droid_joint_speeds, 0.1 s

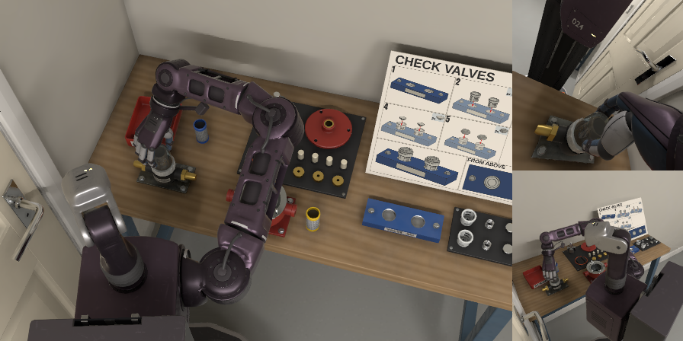R joints 104 25 -104 88 140 -78 -87, 425 -6 92, 0 1 -100, -77 63 0, 40, tips 13 15 104, 18 67 105, 3 67 105, -10 61 102, -23 63 92. Torso joints 542. Base. Camera -413 -265 1425, 51 3 -86, -2 -100 -4

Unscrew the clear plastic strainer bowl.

[0.05, 0.08, -0.03, 0.13, -0.04, 0.22, 0.30, 0.51, 0.000, -0.087, 0.015, -0.002, 0.055, 0.005, 0.001, 0.036, 0.006, 0.000, 0.021, 0.000, 0.000, 0.021, 0.000, 0.000, 0.000, 0.000, 0.00]
